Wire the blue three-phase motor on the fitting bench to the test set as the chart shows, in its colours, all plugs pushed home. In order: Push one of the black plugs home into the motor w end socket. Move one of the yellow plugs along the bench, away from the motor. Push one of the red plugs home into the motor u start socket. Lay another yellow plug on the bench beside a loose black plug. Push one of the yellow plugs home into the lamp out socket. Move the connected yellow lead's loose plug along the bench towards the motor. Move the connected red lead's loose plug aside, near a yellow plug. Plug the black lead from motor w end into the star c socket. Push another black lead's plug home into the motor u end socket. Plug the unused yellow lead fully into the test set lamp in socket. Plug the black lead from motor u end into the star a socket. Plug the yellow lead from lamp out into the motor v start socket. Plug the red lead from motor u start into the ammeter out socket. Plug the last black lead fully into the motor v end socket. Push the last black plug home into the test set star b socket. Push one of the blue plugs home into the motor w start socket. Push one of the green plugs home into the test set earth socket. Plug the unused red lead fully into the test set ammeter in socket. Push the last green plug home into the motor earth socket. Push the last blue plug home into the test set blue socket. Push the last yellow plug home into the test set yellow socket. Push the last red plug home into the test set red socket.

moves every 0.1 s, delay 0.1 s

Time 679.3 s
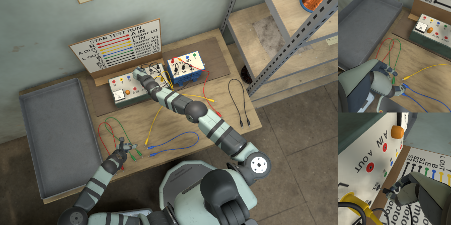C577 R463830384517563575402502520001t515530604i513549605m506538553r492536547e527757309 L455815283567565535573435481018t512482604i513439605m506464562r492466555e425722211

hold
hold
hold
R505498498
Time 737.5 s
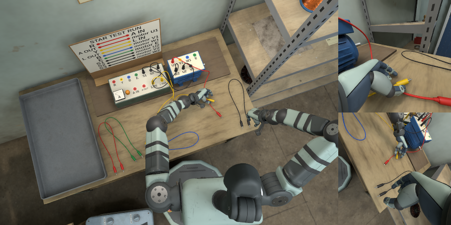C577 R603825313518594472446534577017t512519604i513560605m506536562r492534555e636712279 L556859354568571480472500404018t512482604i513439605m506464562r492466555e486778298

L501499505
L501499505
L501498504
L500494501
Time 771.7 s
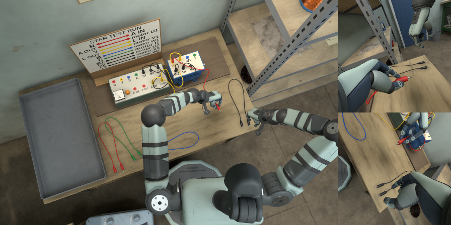C577 R603825313518594472446534577017t512519604i513560605m506536562r492534555e636712280 L557821335529591470422504438002t513472605i516453606m505462552r492464547e484735299

L463465510512503508500i502520490
L460470510511502508500t503480492
L457473511511502508500t503482493i503517492
L456477512512502508500t503488496i502511496
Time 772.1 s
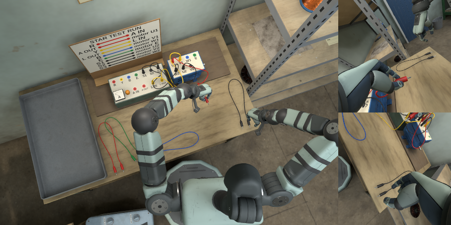C577 R603825313518594472446534577017t512519604i513560605m506536562r492534555e636712280 L540806340516598486419505441002t513472605i514453606m505462552r492464547e479718291

L455480512512502508500t502490497i500510496
L454482512512502508500t502491497
L454485513512502508500
L453487513512502508500e486495486
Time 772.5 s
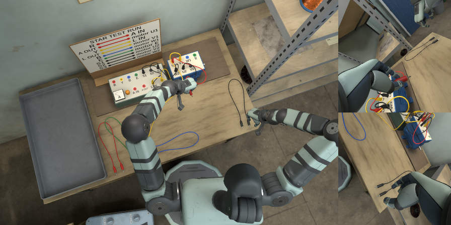C577 R603825313518594472446534577017t512519604i513560605m506536562r492534555e636712280 L520798346504600504417506445002t514472605i513452606m505462552r492464547e472709283

L452490513512502508500e486498488
L451493513512502508500e486499491
L452495514512502508500e486501495
L452500513511501508500
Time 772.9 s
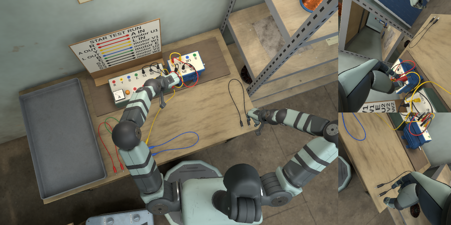C577 R602825313518594472446534577017t512519604i513560605m506536562r492534555e636712279 L499794353493597522414506449002t514472604i513452606m505462552r492464547e466707277

L452504513512501508500
L453509513512502509500
L456517512512502508500
L459525511512501508500
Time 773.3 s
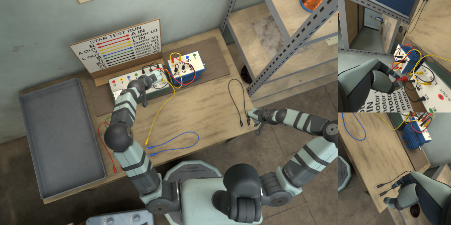C577 R602825313518594472446534577017t512519604i513560605m506536562r492534555e636712279 L478797360482590539412503452002t514472604i513452606m505462552r492464547e459709276

L468536508512501508500t501489497i502511496
L478542505512502508500t501490497i502510497
L488543502511502507500t501488497i502512496
L496540499510501506500t501490497i501510496
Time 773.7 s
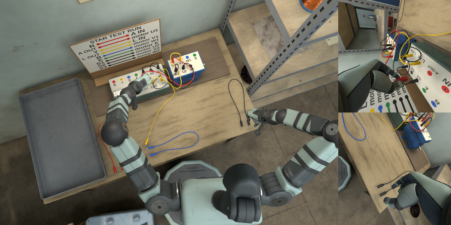C577 R602825313518594472446534577017t512519604i513560605m506536562r492534555e636712279 L464813364473579555411501455002t514472605i514452606m505462552r492464547e454720281

L500532498508501504500t499490497i501511496e495529511
L501521498505501503500
L500510498
hold
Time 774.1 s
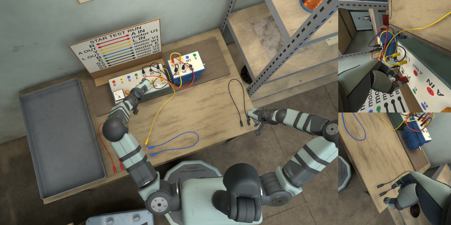C577 R602825313518594472446534577017t512519604i513560605m506536562r492534555e636712279 L464826364469572563410500456002t513472605i513452606m505462552r492464547e452732286

hold
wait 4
L501499499
hold
L501499499
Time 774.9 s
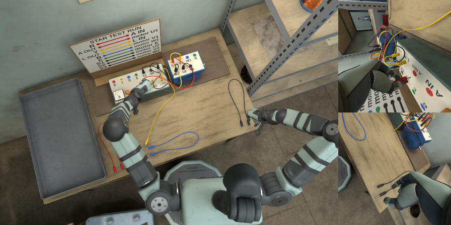C577 R602825313518594472446534577017t512519604i513560605m506536562r492534555e636712279 L464826364469572563410500456002t513472605i513452606m505462552r492464547e452733287

hold
hold
L502503499
L504506499
L504507499
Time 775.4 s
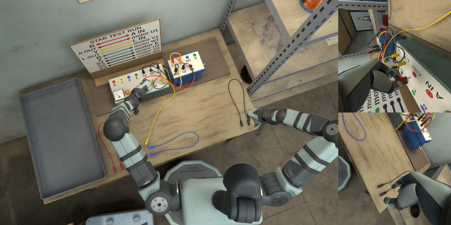C577 R602825313518594472446534577017t512519604i513560605m506536562r492534555e636712279 L465827364469572563410500456002t512472605i513452606m505462552r492464547e452733287

L503507498
L501506498
L500503499
L500502499
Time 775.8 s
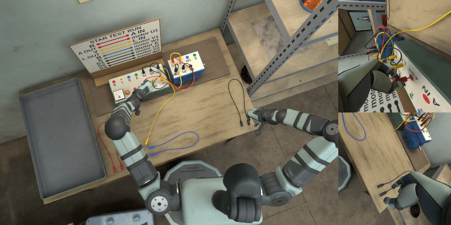C577 R602825313518594472446534577017t512519604i513560605m506536562r492534555e636712279 L466830364469572563410500456002t512472605i513452606m505462552r492464547e453735288

L500502499
hold
hold
L500500499
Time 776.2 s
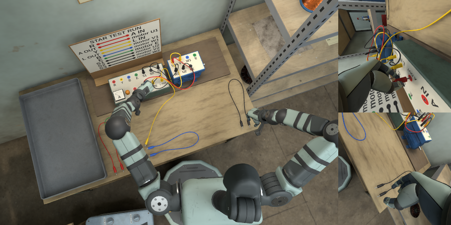C577 R602825313518594472446534577017t512519604i513560605m506536562r492534555e636712279 L466831364469572563410500456002t512472604i513452606m505462552r492464547e453736288

hold
hold
L498500498502500495500
L496500497504500491500
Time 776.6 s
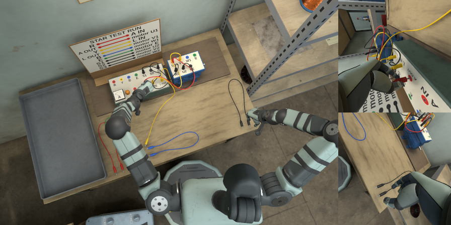C577 R602825313518594472446534577017t512519604i513560605m506536562r492534555e636712279 L466831364470572563410501456002t512472604i513452606m505462552r492464547e453736288

L496500497503500493500t502489497i502512496
Lt502487496i502514495
L500500499501500500500t503485495i503516494
Lt503483494i504518492
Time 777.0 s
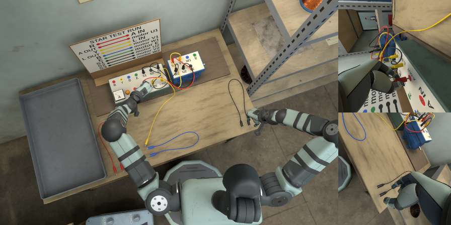C577 R602825313518594472446534577017t512519604i513560605m506536562r492534555e636712279 L465831364476572565411510456002t511471604i513452606m505462552r492464547e449740287

Lt503482493i504520491
Lt503483494i504518493
Lt502489497i502512496
hold
Lt503487496i503515495
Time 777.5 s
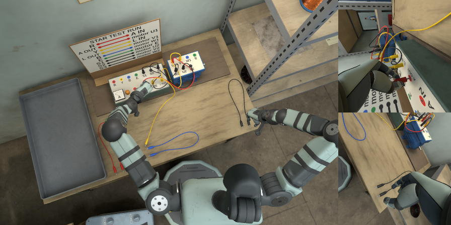C577 R602825313518594472446534577017t512519604i513560605m506536562r492534555e636712279 L465831364476571566411510456002t511471604i513452606m505462552r492464547e449740287

Lt503485494i503517493
L499501498t503483494i503519492
L499502499t503480492i504521490
L498503500t503479492i504522490
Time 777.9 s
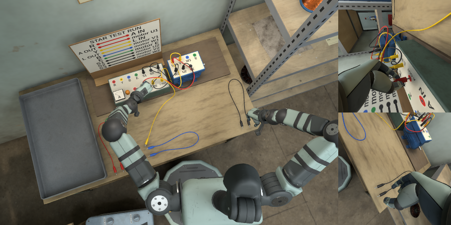C577 R602825313518594472446534577017t512519604i513560605m506536562r492534555e636712279 L465831364476571566410510457001t512471604i515453606m505462552r492464547e449740287

L499503499
L500503498
L500503497
L500502496
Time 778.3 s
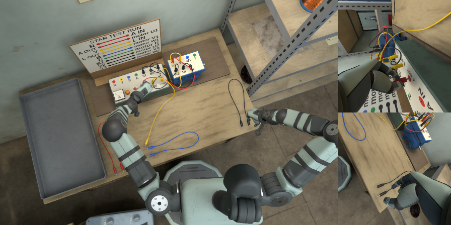C577 R602825313518594472446534577017t512519604i513560605m506536562r492534555e636712279 L465831364476571566410510457001t510471604i513453606m505462552r492464547e449741287

L498502496
L496502497
L496503498
L496503500
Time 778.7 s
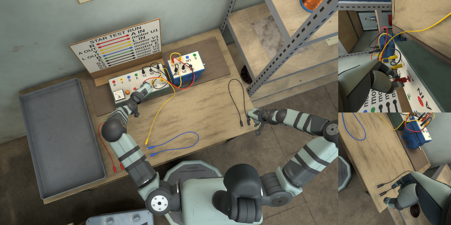C577 R603825313518594472446534577017t512519604i513560605m506536562r492534555e636712279 L465831363476571566410510457001t511471604i513452606m505462552r492464547e449740287

L497503501
L498503501
L500501500
L501501499
